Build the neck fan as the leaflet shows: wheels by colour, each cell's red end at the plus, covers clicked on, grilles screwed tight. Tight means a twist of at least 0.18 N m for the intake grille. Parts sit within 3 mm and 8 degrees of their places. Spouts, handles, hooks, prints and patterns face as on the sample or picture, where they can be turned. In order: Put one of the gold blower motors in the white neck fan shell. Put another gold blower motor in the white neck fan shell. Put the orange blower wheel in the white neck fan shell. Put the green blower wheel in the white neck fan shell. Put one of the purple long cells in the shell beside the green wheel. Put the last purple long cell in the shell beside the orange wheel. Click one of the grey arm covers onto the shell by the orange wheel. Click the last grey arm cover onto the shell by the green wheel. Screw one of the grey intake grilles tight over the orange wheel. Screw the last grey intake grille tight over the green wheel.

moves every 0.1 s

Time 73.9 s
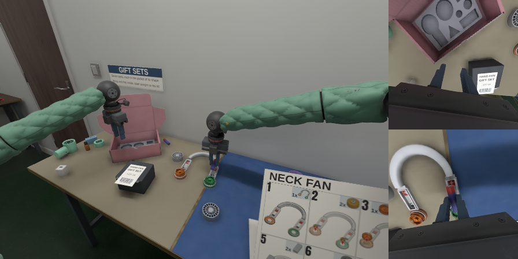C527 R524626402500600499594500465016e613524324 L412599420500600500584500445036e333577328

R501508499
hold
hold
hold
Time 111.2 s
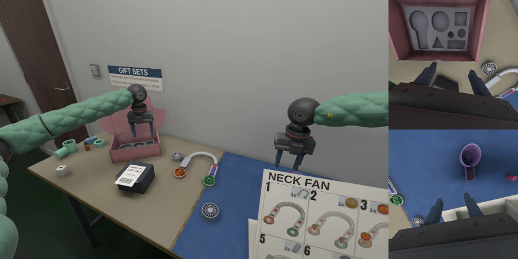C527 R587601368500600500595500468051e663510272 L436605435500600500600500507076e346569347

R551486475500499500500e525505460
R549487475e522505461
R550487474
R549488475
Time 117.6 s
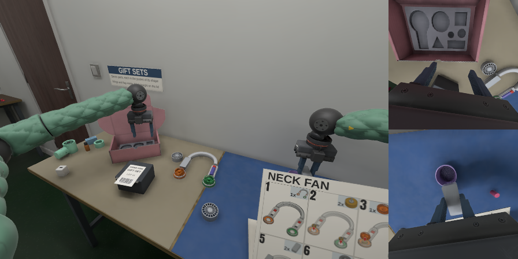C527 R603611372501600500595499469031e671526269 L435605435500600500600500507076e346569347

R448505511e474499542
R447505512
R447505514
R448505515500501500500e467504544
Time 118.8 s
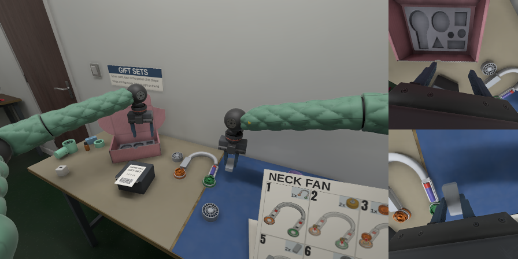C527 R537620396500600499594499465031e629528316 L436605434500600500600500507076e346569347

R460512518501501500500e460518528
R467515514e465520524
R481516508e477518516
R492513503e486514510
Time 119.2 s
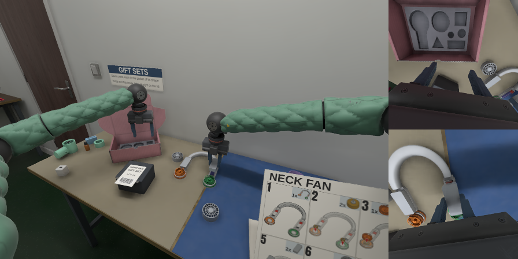C527 R523627402501600500593499464031e617533325 L436605434500600500600500507076e347569347

R499507500
hold
hold
hold
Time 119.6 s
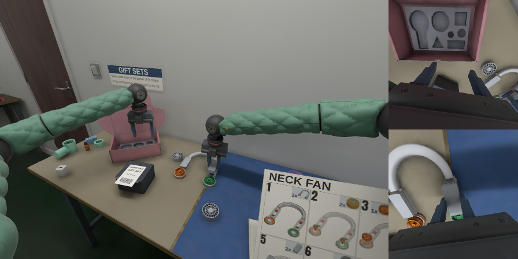C527 R523629403500600500593500464031e616534325 L436604434500600500600500507076e347569347

R500503499499501498500
R500507500499501497500
R500508500498500496500
R501506500498500496500
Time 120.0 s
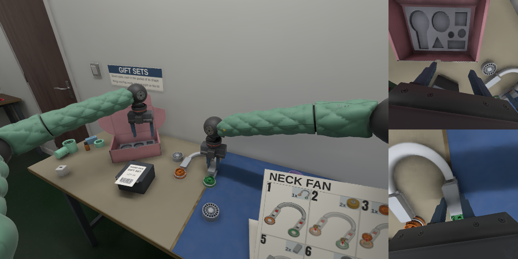C527 R523632403504600498593495464031e613535327 L436605434500600500600500507076e347569347

R500504499499500497500
R500503498
R502500498
R503499498
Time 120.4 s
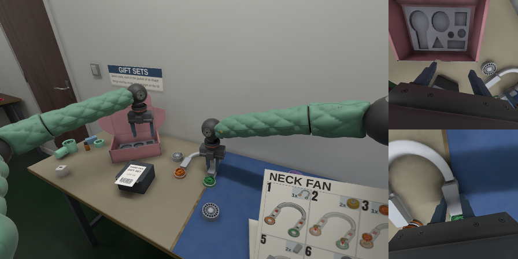C527 R523634403507600497593492464031e611535328 L436605434500600500600500507076e347569347

R503499498501500501500
R502499498501500502500
R501500499502500504500
R500500499502500506500
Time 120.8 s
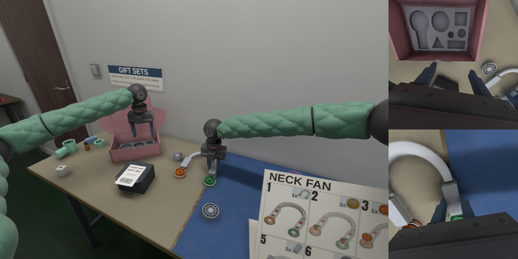C527 R523634403504600499593496463031e614536327 L436605434500600500600500507076e347569347

hold
R501499499501500502500
hold
hold
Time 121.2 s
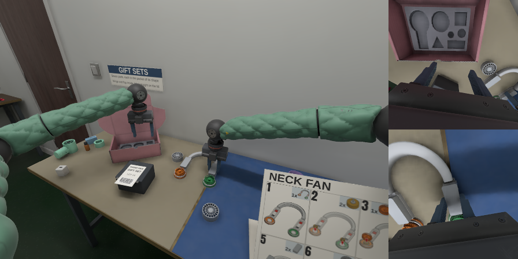C527 R523634403500600500593500463031e616537326 L436605434500600500600500507076e347569347

R500501499
R500504499
R500507499
R500509499
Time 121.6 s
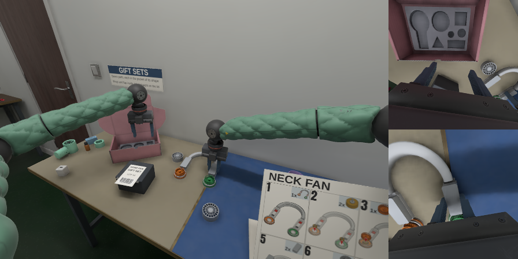C527 R523635404500600500593500464031e616538327 L436604434500600500600500507076e347569347

R500511499
R500512499
hold
hold
R500507499
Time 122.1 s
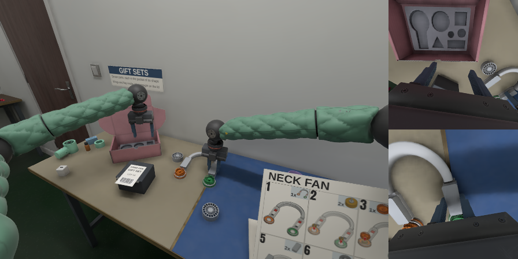C527 R523635404500600500593500464031e616538327 L436605435500600500600500507076e347569348

R500503499
R500500498
R500499498500500500510
R500498498
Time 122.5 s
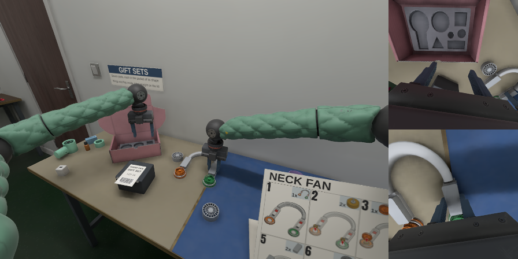C527 R523634403500600500593500464031e616538326 L436605434500600500600500507076e347569347

hold
hold
hold
R501494499
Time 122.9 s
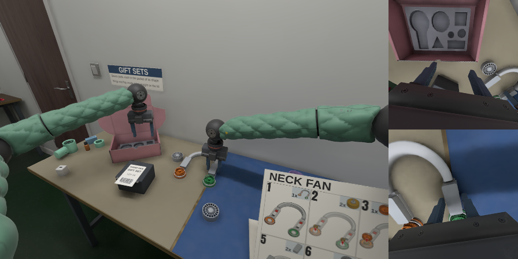C527 R523634403500600500593500464041e616538326 L436604434500600500600500507076e347569347

R501489499
R500487498e495498502
R500489498e493497503
R500493499e493502504
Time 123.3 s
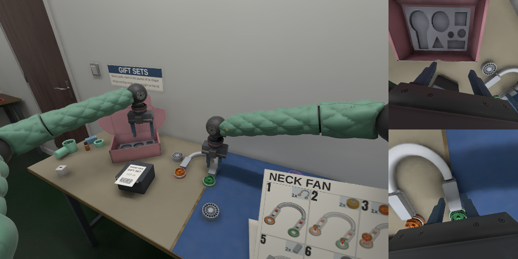C527 R523630403500600500593500464041e616535325 L436605434500600500600500507076e347569347

hold
hold
R501499499500500500460
hold
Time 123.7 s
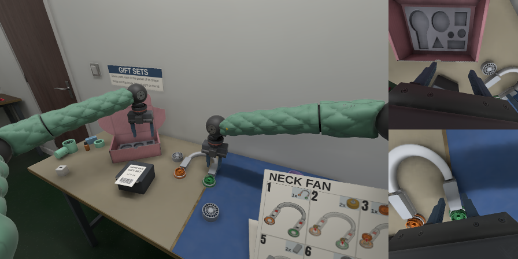C527 R523630403500600500593500464041e616534325 L436605434500600500600500507076e347569347

hold
hold
hold
hold
hold
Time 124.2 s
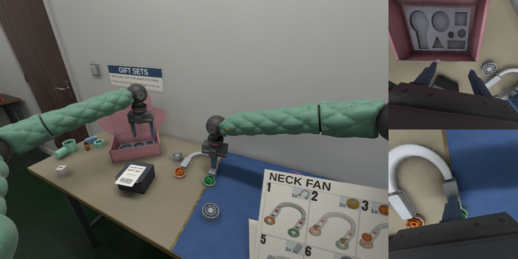C527 R523630403500600500593500464000e616534325 L436605434500600500600500507076e347569347

R500500498
R500502498
R500505499
R501506499
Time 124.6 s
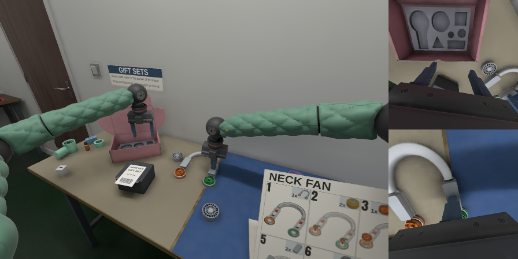C527 R523632403500600500593500464000e616535326 L436605434500600500600500507076e347569347

R501507499
R501510499
R501514499
R501517499
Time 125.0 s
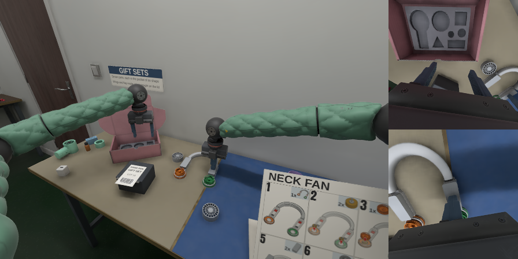C527 R523632404500600500593500464000e616536327 L436605435500600500600500507076e347569348

R501519499
R501521499
hold
hold
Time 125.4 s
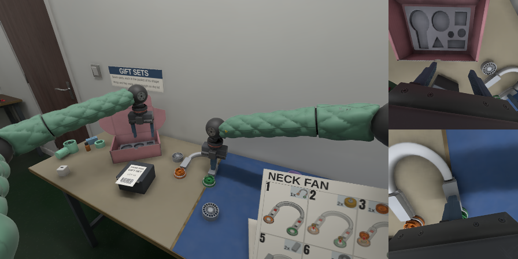C527 R523632405500600500593500464000e615537328 L436605436500600500600500507076e347569349

R501515499
R501509499
R501501499
R500494498501500500540
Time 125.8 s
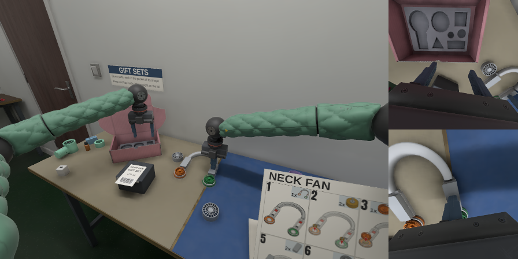C527 R523632404500600499593499464000e615536326 L436605435500600499600500507076e347569348

R500492497501500500540
R500492497501500500540
R501495497500500500532
R501499498
